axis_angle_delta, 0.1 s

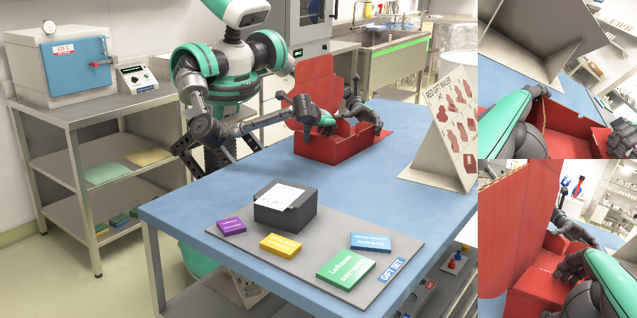R 519 -99 928, -31 31 -90, 11 95 29, 52, tips 15 13 125, 21 78 125, 4 81 125, -12 83 122, -27 78 109. L 561 92 927, 7 -98 -19, -99 -8 7, 96, tips 15 30 113, 21 -123 113, 4 -123 115, -12 -123 111, -29 -119 90. Base. Camera 1266 -1239 1424, -64 66 -39, 73 68 -3

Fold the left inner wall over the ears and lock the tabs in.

right position: 0.0 0.1 -0.1; rotation: -0.82 0.57 0.02 0.2; gripper: 3.7; thumb: 0.0 0.5 0.0; index: 0.0 0.0 0.0; middle: 0.0 -0.1 0.0; ring: 0.0 0.0 0.0; little: 0.0 -0.1 0.0
left position: -0.1 -0.1 -0.3; rotation: -0.32 0.76 -0.56 0.4; thumb: -0.2 -0.2 0.1; index: -0.2 0.4 0.2; middle: 0.0 0.0 0.0; ring: 0.0 0.0 0.0; little: 0.0 0.0 0.0
base: 0.0 0.0 0.0
